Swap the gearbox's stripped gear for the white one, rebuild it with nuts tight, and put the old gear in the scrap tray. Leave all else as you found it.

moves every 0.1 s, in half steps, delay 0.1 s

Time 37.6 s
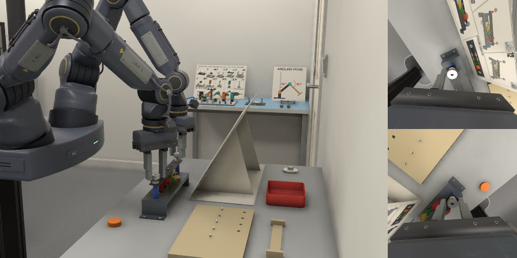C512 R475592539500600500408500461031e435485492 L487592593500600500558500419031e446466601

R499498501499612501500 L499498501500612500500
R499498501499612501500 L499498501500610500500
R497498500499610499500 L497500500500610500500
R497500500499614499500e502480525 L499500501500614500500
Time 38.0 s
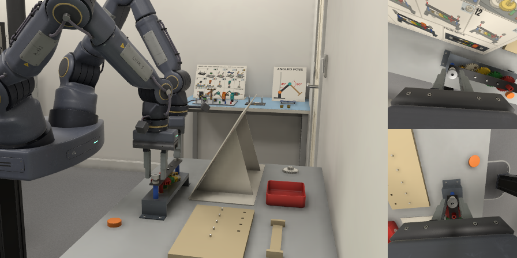C512 R475592539500600500405500532031e435481496 L487592593500600500489500401031e450465609

R499498501500612500500 L499498501500612500500
R499498501500610500500 L497498500500610500500
R499498501500612500500 L497500500500612500500
R499500501500612500500 L499500501500610500500
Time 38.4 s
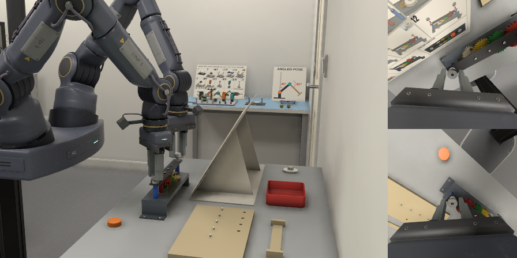C512 R475592539500600500470500596031e435475504 L487592593500600500413500451031e456466620

R500498500499612499500e500484530 L499498501500610500500
R497498500499612499500 L499498501500610500500e516510533
R497498500500612500500 L497498500500612500500
R497498500500614500500 L497498500500612500500
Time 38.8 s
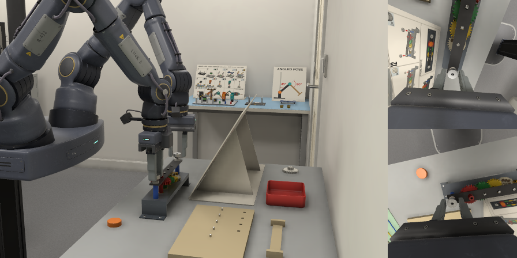C512 R475592539500600500551500586031e435472511 L487592593500600500405500531031e460468628

R499498501500612500500 L499500501500612500500
R499500501500612500500 L499500501500612500500
R500498500500610500500 L499498501500610500500
R497498500499610499500 L497498500500610500500
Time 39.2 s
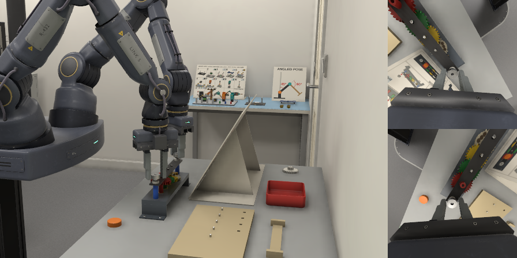C512 R475592539500600500595500530031e435469518 L487592593500600500450500586031e463471634

R497498500499614499500e501490541 L497500500500614500500
R497500500500614500500 L497500500500614500500
R497500500500610500500 L499500499499612501500
R499498501499604499486 L499500499500604500486
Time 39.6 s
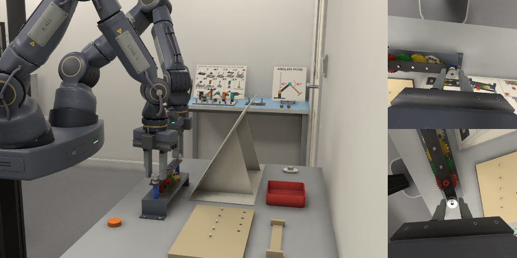C512 R475592539500600500580500440031e435466529 L487592593500600500542500591031e467476643

R499498501499576499500 L499498501499574499500
R497498500500536500500 L497498500500536500500
R499500499500470500500e501502496 L499498499500472500500
R497500500500416500500 L499498499500418500500
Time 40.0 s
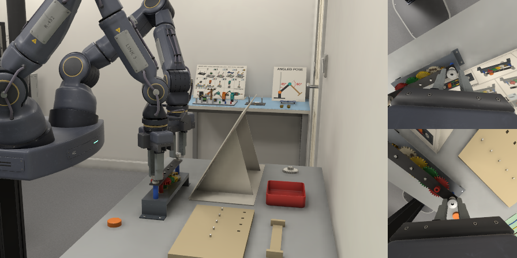C512 R475592539500600500557500418023e435466534 L487592593500600500568500573027e468478645

R497500500500392500500 L499498501500392500500
R497500500501386501494 L499498501500386500500
R499500499501386501500 L499498501500386500494
R499500499500388500500 L499498501500388500500e483480461
